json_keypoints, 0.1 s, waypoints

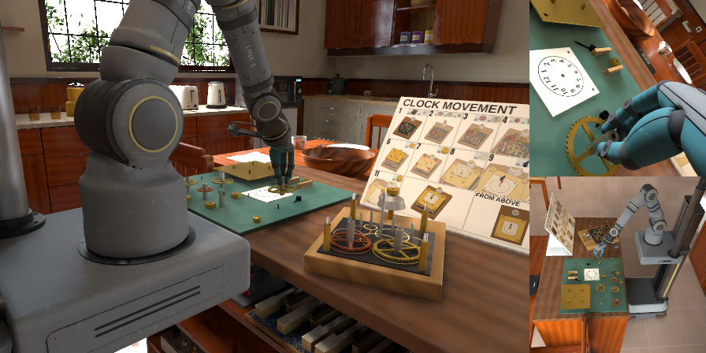R 474 142 84, 4 1 -100, 96 29 4, 5, tips 13 29 105, 20 48 106, 5 46 105. Base. Camera -146 -468 323, 66 71 -26, 74 -68 1
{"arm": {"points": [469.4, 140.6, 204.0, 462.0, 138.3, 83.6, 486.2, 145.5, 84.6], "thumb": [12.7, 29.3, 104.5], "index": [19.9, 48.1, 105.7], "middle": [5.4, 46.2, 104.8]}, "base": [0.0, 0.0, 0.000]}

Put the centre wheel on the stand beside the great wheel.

{"arm": {"points": [484.2, 95.3, 250.0, 479.1, 93.9, 129.7, 498.8, 97.7, 130.5], "thumb": [13.5, 36.3, 102.5], "index": [18.9, 43.1, 103.7], "middle": [5.2, 43.5, 103.5]}, "base": [0.1, -0.4, 0.000]}
